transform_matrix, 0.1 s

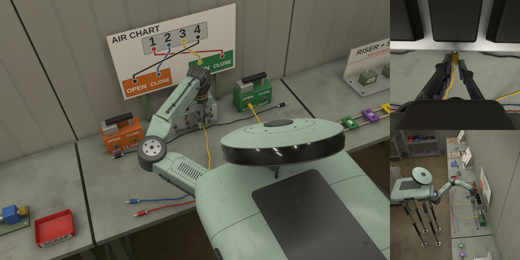R 737 -27 908, 1 0 -100, 0 -100 0, 15. Base. Camera -268 303 1996, 65 -19 -73, -36 -93 -7
matrix: 1.000 0.003 0.011 0.737 0.003 -1.000 0.003 -0.027 0.011 -0.003 -1.000 0.908; gripper: 0.015
base: 0.000 0.000 0.000

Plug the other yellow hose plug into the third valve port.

matrix: 1.000 0.005 0.027 0.747 0.005 -1.000 0.002 -0.027 0.027 -0.002 -1.000 0.908; gripper: 0.000
